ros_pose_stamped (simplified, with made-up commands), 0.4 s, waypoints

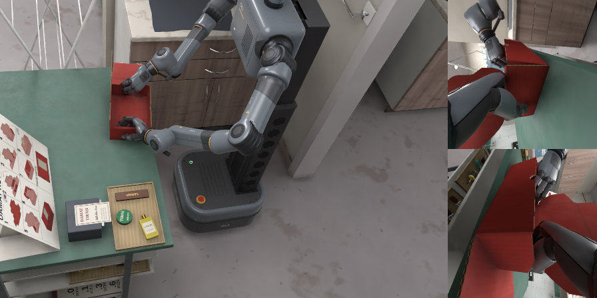R 538 -96 42, 68 -28 -68, 49 86 13, 0, tips 7 39 121, 23 47 123, 6 45 63, -14 43 57. L 567 135 40, 71 -19 -68, 18 98 -9, 11, tips 17 -43 123, 26 -71 124, 6 -71 125, -15 -71 121. Base. Camera 784 1263 1580, -31 -52 -79, -95 25 20
right_pose: {position: {x: 0.5378, y: -0.0965, z: 0.0424}, orientation: {x: 0.257, y: 0.880, z: -0.045, w: 0.397}}
right_gripper: {position: 0.0000}
right_thumb: {thumb_x: 0.0069, thumb_y: 0.0389, thumb_z: 0.1214}
right_index: {index_x: 0.0235, index_y: 0.0468, index_z: 0.1230}
right_middle: {middle_x: 0.0056, middle_y: 0.0449, middle_z: 0.0634}
right_ring: {ring_x: -0.0136, ring_y: 0.0428, ring_z: 0.0568}
left_pose: {position: {x: 0.5670, y: 0.1350, z: 0.0401}, orientation: {x: 0.067, y: 0.913, z: -0.076, w: 0.396}}
left_gripper: {position: 0.0113}
left_thumb: {thumb_x: 0.0166, thumb_y: -0.0432, thumb_z: 0.1225}
left_index: {index_x: 0.0258, index_y: -0.0713, index_z: 0.1240}
left_middle: {middle_x: 0.0056, middle_y: -0.0708, middle_z: 0.1247}
left_ring: {ring_x: -0.0148, ring_y: -0.0713, ring_z: 0.1205}
base: {forward: 0.0000, left: 0.0000, turn_left: 0.000}

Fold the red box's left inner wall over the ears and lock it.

right_pose: {position: {x: 0.5389, y: -0.0973, z: 0.0414}, orientation: {x: 0.256, y: 0.879, z: -0.050, w: 0.399}}
right_thumb: {thumb_x: 0.0176, thumb_y: 0.0657, thumb_z: 0.1099}
right_index: {index_x: 0.0215, index_y: 0.0243, index_z: 0.1092}
right_middle: {middle_x: 0.0056, middle_y: 0.0450, middle_z: 0.0635}
right_ring: {ring_x: -0.0135, ring_y: 0.0429, ring_z: 0.0568}
left_pose: {position: {x: 0.5663, y: 0.1315, z: 0.0355}, orientation: {x: 0.054, y: 0.920, z: -0.032, w: 0.388}}
left_gripper: {position: 0.0357}
left_thumb: {thumb_x: 0.0164, thumb_y: -0.0226, thumb_z: 0.1227}
left_index: {index_x: 0.0268, index_y: -0.0765, index_z: 0.1240}
left_middle: {middle_x: 0.0056, middle_y: -0.0750, middle_z: 0.1237}
left_ring: {ring_x: -0.0148, ring_y: -0.0748, ring_z: 0.1205}
